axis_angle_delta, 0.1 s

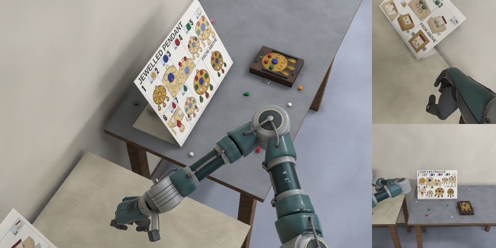R 511 -257 103, 0 0 -100, 99 11 0, 12, tips 18 28 107, 17 66 108, 6 44 74, -10 40 66, -22 39 59. Base. Camera 201 305 1471, 14 -56 -81, -98 -20 -3

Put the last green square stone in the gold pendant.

position: 0.2 0.1 -0.1; rotation: -0.32 0.90 0.32 0.2; gripper: 1.2; thumb: 0.0 0.0 0.0; middle: 0.0 0.0 0.0; ring: 0.0 0.0 0.0; little: 0.0 0.0 0.0
base: 3.5 0.0 0.0
